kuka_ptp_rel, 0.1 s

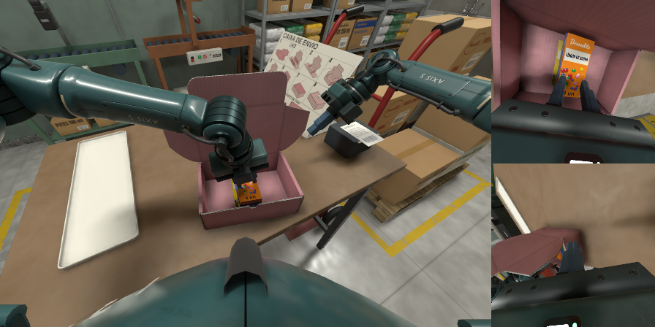R joints 91 42 -92 65 -49 82 -172, 550 -193 132, -13 63 -76, 16 -75 -65, 0. L joints 102 21 -103 115 -99 70 -71, 401 -1 90, 24 -15 -96, 20 -96 20, 28. Torso joints 319. Base. Head 0 46. Camera 110 0 448, 70 0 -72, 0 -100 0

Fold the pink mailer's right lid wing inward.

R: PTP_REL {A1 -0.17, A2 -0.73, A3 0.11, A4 1.54, A5 -0.46, A6 -1.48, A7 1.76}
R: GRIP(0.5)
L: PTP_REL {A1 -0.42, A2 1.35, A3 -0.61, A4 3.58, A5 -5.19, A6 -0.89, A7 4.27}
L: GRIP(0.0)
